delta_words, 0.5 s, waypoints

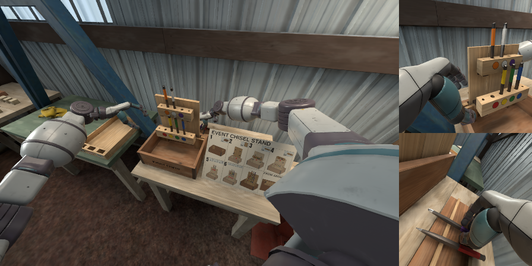R 3 700 792, -13 99 6, -92 -14 36, 18, tips 21 39 153, 30 77 154, 6 77 155. L -337 476 601, 63 77 5, -37 36 -86, 69, tips 21 -13 153, 30 -102 154, 6 -103 154. Base. Head -32 44. Camera 735, 0 69 72, 100 0 0

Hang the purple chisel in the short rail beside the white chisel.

R down 1 near 1 close 10t500505500i500496500m500494500 L down 1 open 1t500500500i500500500m500499500 B500500500
